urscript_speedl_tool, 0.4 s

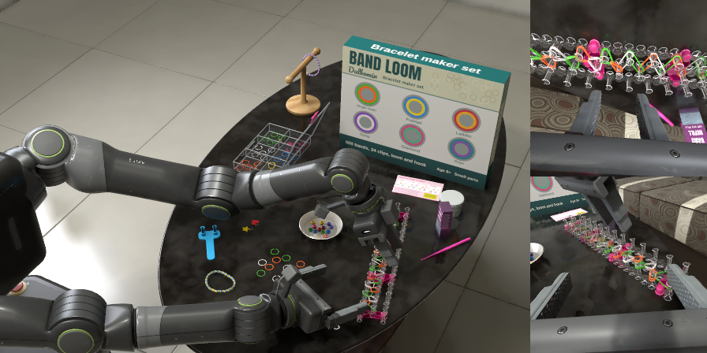R 109 1087 991, 79 26 56, 58 -1 -82, 110. L 220 1071 1072, 46 88 -13, 27 0 96, 39. Camera 1123, -2 63 77, 100 3 0

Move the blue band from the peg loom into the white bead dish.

speedl(in_tool([0.000, 0.000, 0.000, 0.00, 0.00, 0.00]), a=5) # right
rq_move(0) # right
speedl(in_tool([-0.003, 0.003, 0.002, 0.00, 0.00, 0.00]), a=5) # left
rq_move(165) # left
